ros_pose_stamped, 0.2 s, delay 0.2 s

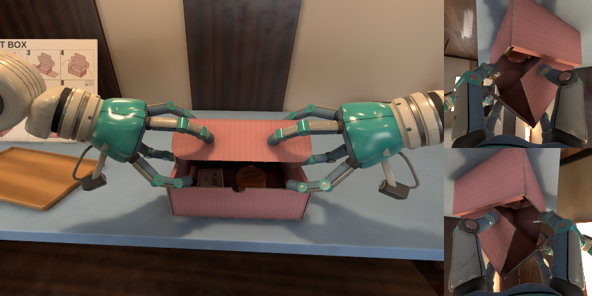R 420 -99 965, 36 77 -53, -42 64 64, 87, tips 0 -50 123, 50 0 123, 0 50 123, -52 0 123. L 422 63 967, 36 -77 -52, 44 63 -64, 87, tips 0 51 123, 50 0 123, 0 -50 123, -51 0 123. Base. Head 2 31. Camera 165 2 1126, 85 2 -52, 3 -100 0
right_pose: {position: {x: 0.4205, y: -0.0991, z: 0.9648}, orientation: {x: -0.119, y: 0.867, z: 0.405, w: 0.266}}
right_gripper: {position: 0.0869}
right_thumb: {thumb_x: 0.0000, thumb_y: -0.0502, thumb_z: 0.1231}
right_index: {index_x: 0.0502, index_y: 0.0000, index_z: 0.1234}
right_middle: {middle_x: 0.0000, middle_y: 0.0501, middle_z: 0.1227}
right_ring: {ring_x: -0.0519, ring_y: 0.0000, ring_z: 0.1229}
left_pose: {position: {x: 0.4215, y: 0.0633, z: 0.9674}, orientation: {x: 0.129, y: 0.863, z: -0.409, w: 0.268}}
left_gripper: {position: 0.0873}
left_thumb: {thumb_x: 0.0000, thumb_y: 0.0505, thumb_z: 0.1230}
left_index: {index_x: 0.0501, index_y: 0.0000, index_z: 0.1233}
left_middle: {middle_x: 0.0000, middle_y: -0.0502, middle_z: 0.1234}
left_ring: {ring_x: -0.0508, ring_y: 0.0000, ring_z: 0.1233}
base: {forward: 0.0000, left: 0.0000, turn_left: 0.000}
head: {pan: 0.026, tilt: 0.550}

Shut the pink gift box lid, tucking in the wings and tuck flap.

right_pose: {position: {x: 0.4213, y: -0.0991, z: 0.9634}, orientation: {x: -0.120, y: 0.868, z: 0.402, w: 0.267}}
right_gripper: {position: 0.0804}
right_thumb: {thumb_x: 0.0000, thumb_y: -0.0472, thumb_z: 0.1231}
right_index: {index_x: 0.0462, index_y: 0.0000, index_z: 0.1234}
right_middle: {middle_x: 0.0000, middle_y: 0.0442, middle_z: 0.1232}
right_ring: {ring_x: -0.0458, ring_y: 0.0000, ring_z: 0.1229}
left_pose: {position: {x: 0.4223, y: 0.0633, z: 0.9671}, orientation: {x: 0.129, y: 0.863, z: -0.408, w: 0.269}}
left_gripper: {position: 0.0692}
left_thumb: {thumb_x: 0.0000, thumb_y: 0.0424, thumb_z: 0.1230}
left_index: {index_x: 0.0383, index_y: 0.0000, index_z: 0.1232}
left_middle: {middle_x: 0.0000, middle_y: -0.0402, middle_z: 0.1224}
left_ring: {ring_x: -0.0398, ring_y: 0.0000, ring_z: 0.1223}
head: {pan: 0.029, tilt: 0.547}
